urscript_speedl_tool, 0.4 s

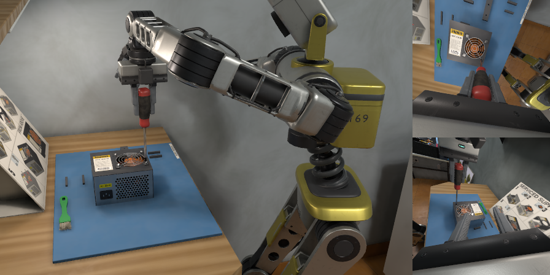R -219 341 1212, -20 33 -92, -88 -48 1, 52. L -148 364 1017, -1 100 0, 95 1 33, 29. Base. Camera 612, 1 40 92, 100 -2 0

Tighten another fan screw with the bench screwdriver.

speedl(in_tool([0.000, 0.000, 0.000, 0.00, 0.00, 0.00]), a=5) # right
rq_move(134) # right
speedl(in_tool([0.001, 0.002, 0.000, 0.00, 0.01, 2.01]), a=5) # left
rq_move(212) # left
set_base([0.000, 0.000, 0.000])
